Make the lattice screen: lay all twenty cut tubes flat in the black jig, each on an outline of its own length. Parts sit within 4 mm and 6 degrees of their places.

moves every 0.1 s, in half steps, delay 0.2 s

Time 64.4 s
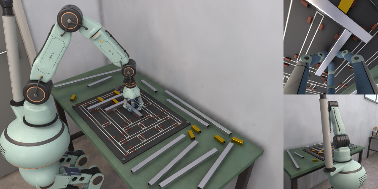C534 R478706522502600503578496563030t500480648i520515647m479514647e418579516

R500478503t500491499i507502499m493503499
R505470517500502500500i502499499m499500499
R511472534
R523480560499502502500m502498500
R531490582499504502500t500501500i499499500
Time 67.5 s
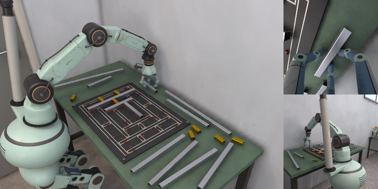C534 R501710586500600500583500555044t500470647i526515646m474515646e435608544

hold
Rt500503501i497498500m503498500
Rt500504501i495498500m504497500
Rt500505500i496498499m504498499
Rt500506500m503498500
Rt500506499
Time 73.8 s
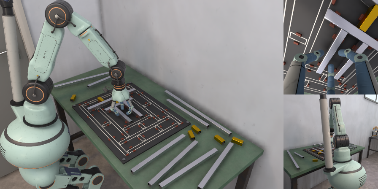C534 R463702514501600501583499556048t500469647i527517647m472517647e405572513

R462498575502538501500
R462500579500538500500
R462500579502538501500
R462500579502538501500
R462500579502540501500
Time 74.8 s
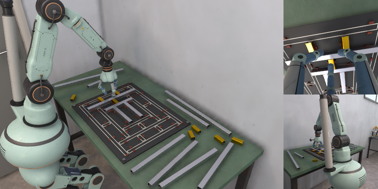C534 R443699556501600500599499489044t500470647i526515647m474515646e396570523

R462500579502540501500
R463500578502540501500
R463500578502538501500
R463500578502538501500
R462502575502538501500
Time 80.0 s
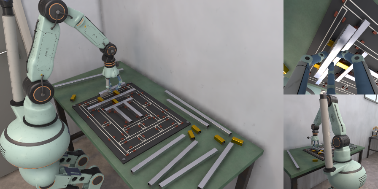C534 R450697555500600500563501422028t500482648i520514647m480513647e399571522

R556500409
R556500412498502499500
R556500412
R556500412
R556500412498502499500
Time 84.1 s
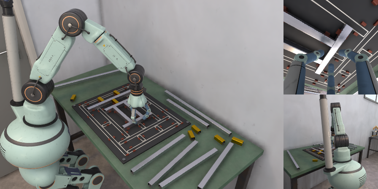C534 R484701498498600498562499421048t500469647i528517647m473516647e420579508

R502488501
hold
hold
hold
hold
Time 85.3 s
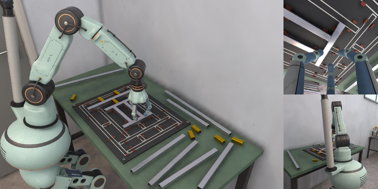C534 R487696495498600498562499421045t500470646i526516647m474515647e422578504

B500478500
R500500500 B500475500
B500472500
B500470500
B500468500
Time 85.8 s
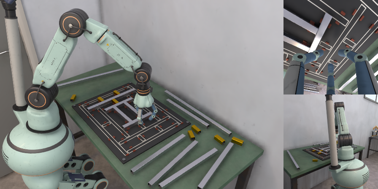C534 R495696485498600498562499421045t500470646i526516647m474515647e430578493

B500467500
B500466500
B500465500
B500463500
B500462500
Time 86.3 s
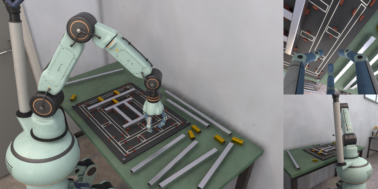C534 R506696470498600498562499421045t500470646i526516647m474515647e441578478

B500462500
B500462500
B500461500
B500462500
B500461500
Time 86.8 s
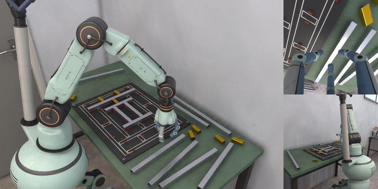C534 R519696453498600498562499421045t500470646i526516647m474515647e454578462

B500462501
B500464501
B500465500
B500466499
B500467500
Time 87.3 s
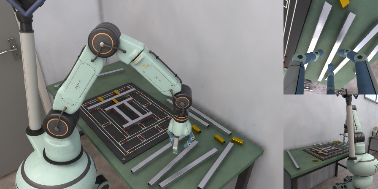C534 R531696437498600498562499421045t500470646i526516647m474515647e467578445

B500469500
B500471500
B500473500
B500475500
B500477500
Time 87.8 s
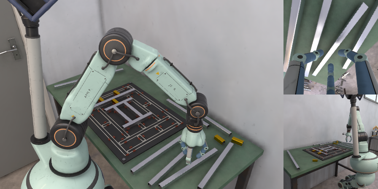C534 R542696423498600498562499421045t500470646i526516647m474515647e477578432

B500480500
B500483500
B500486500
B500489500
B500492500
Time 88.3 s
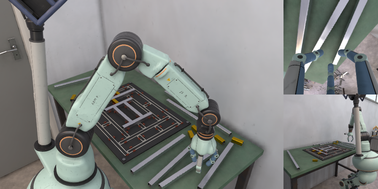C534 R549696414498600498562499421045t500470646i526516647m474515647e483578423

B500494500
hold
hold
hold
hold
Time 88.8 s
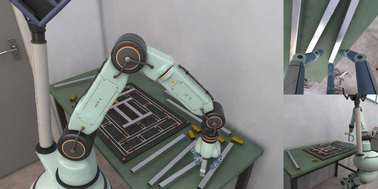C534 R551696411498600498562499421045t500470646i526516647m474515647e485578421

hold
R506502505500498500500
R516504513500494500500
R531508522501490498500
R545510534501486498500
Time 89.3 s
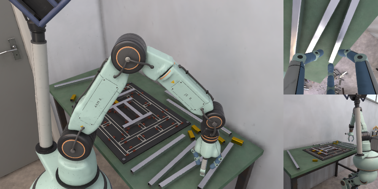C534 R552697412498600498563499422045t500470646i526516647m474515647e486579422

R554512541503482500500
R557516544503480500500
R551518539503482497500
R537516530501488498500
R525514517501492498500
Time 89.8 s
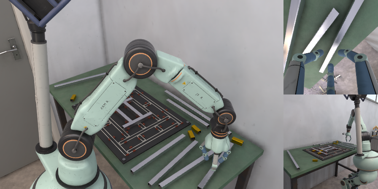C534 R565700422499600499574500433045t500470646i526516647m474515647e496587424

R514512508
hold
hold
hold
R500500500
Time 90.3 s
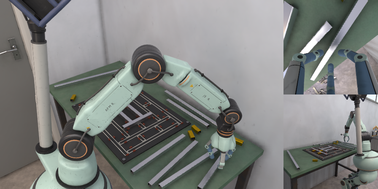C534 R570703426500600500577500436045t500470646i526516647m474515647e499590425

hold
hold
R500516500
R500530500500498500500
R501532498
R501524498
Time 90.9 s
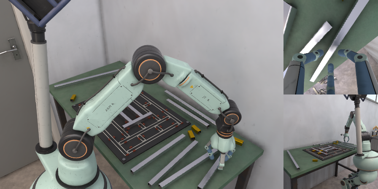C534 R570706426500600500577500437045t500470646i526516647m474515647e500591425

R500512500
hold
hold
Rt500503502i497498501m503498501
hold
Rt500503501i497498500m504498500
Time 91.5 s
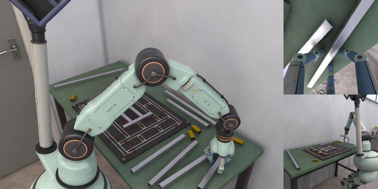C534 R570709425500600500578500437044t500470647i526515647m474515647e501592425

Rt500505500i496497499m505497499
Rt500506499i496497499m504498499
Rt500506500
Rt500506499
Rt500506499
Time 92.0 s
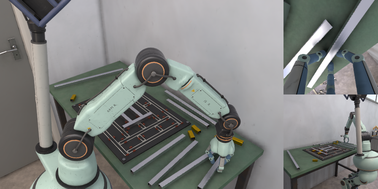C534 R570709425500600500578500437031t500477648i520512646m480512647e501592425

Rt500507498i499499500m501499500
Rt500508498i498498500m501498500
Rt500508497i498497500m501496499
Rt500509497i498495500m501495499
R500498500t500510496i498494499m502493498
R500488500i498493498
R497474500
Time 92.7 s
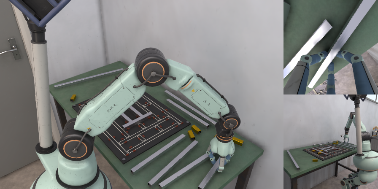C534 R570709425500600500578500437028t500481648i520513648m480513647e501592425

R495456503
R487444507500496500500
R463452524500488500500
R435470542500478500500
R416486553500472500500
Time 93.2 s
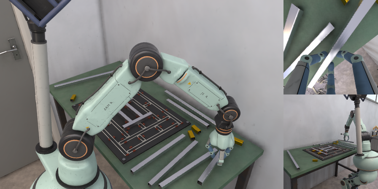C534 R566698428500600500580500440028t500481648i520513647m480512647e494586426

R411496556499472502500
R407500558500470503500
R407500558502470501500
R408498557502472501500
R408498557502470501500
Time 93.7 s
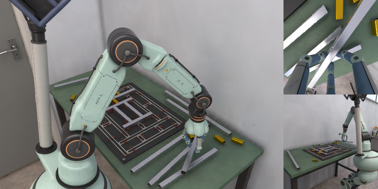C534 R541697443501600500594499465028t500481648i520513647m480512647e477575431

R409500558502470501500
R408500560499470502500
R405500560499470502500
R408498560502470501500
R408498560502470501500
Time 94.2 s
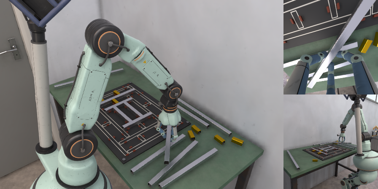C534 R516697459501600499600499493028t500481648i520513647m480512647e463570432

R407500558500472503500
R408500560500472503500
R408498560502470501500
R407500558502470501500
R408500560500470503500
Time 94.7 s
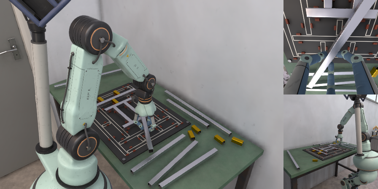C534 R490697476501600500598499521028t500481648i520513647m480512647e454567432

R408498560500470503500
R408498560502472501500
R411502559502472501500
R414504556500472503500
R428508547500476503500
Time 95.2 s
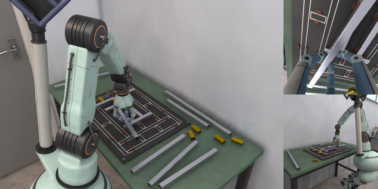C534 R464697492501600500588499548028t500481648i520513647m480512647e452567436

R442514540500482503500
R464516525500488503500
R480514515502494501500
R493508505502498501500
hold
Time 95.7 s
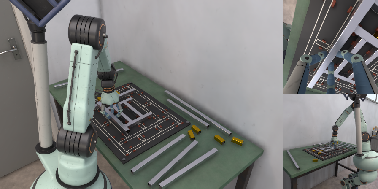C534 R451700500501600500579500561028t500481648i520513647m480512647e451570445

hold
hold
hold
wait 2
R500506503
R502512504502500501500
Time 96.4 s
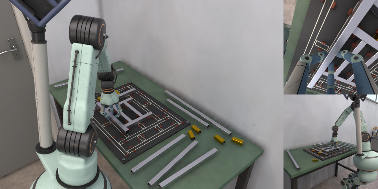C534 R451700500500600500579500561028t500481648i520513647m480512647e451570445

R502516504
R500518503
R499516504
R499512502
R500510500
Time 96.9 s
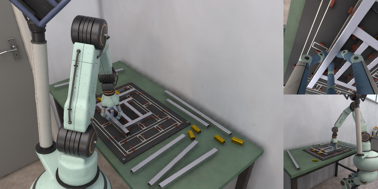C534 R451705501499600501579500561028t500481648i520513647m480512647e452572449

R500510500
hold
hold
hold
R500500500t500502500i500499500m500499500
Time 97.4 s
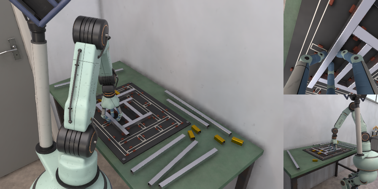C534 R451707501499600501579500561028t500481648i520512647m480512647e452573451

Rt500499500i499500500m500499500
Rt500498500i502501500m498501500
R500498500t500496499i504502500m496502500
R500488500t500488499i510504500m490505500
R499478502t500490499i507503500
R486468511500504500500t500495499i502500499m497501499
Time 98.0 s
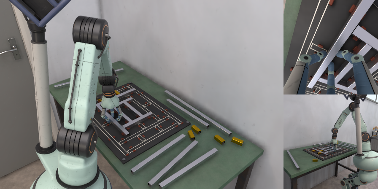C534 R451706501499600501579500561035t500477648i522514647m477514647e452572450

R470466525500510500500m502498499
R448476545500518500500m503498500
R431488560500524500500
R421496570499526502500
R419500568499526502500
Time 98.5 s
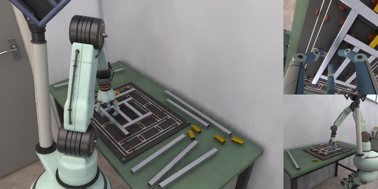C534 R442699509500600501585500552045t500469647i526515647m474516647e448572452

R419500568500528500500
R419500568502528501500
R419500568502528501500
R419500568502528501500
R422500568502528501500
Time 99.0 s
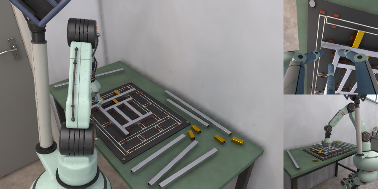C534 R420699528500600500596500528045t500469647i526515647m474515647e438580467

R421500570502528501500
R423502566500526503500
R427504562500524503500
R437508552500522500500
R452512541500516500500
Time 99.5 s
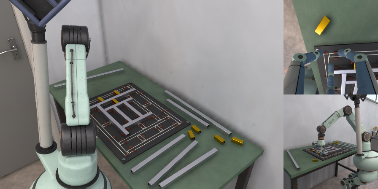C534 R398699547500600500600500503044t500469647i526515647m474515647e426591480

R470512527502510501500
R484512513
R493508505502502501500
R499502502
hold
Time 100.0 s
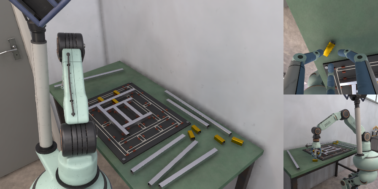C534 R388702555500600500600500491044t500469647i526515647m474515647e421598486

hold
Rt500497500i497498501m503498501
hold
hold
Rt500499500i497498500m504497500
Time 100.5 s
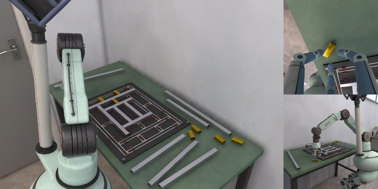C534 R388702555500600500600500491043t500467647i524514647m476514648e421598485

Ri496498500m504497500
Ri496498500m505497499
Ri496497500m505498499
Ri496498499
Ri497498499
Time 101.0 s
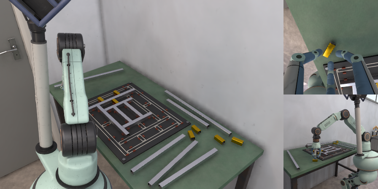C534 R388702555500600500600500491035t500466647i519511648m482511647e421598485

hold
hold
R500516500
R500530500
R500532500
R500524500
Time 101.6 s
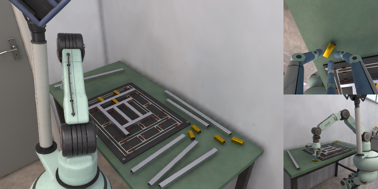C534 R388705555500600500600500491032t500466647i517510647m484510647e421599486

R500514500
hold
hold
hold
Rt500503501i497498500m503498500
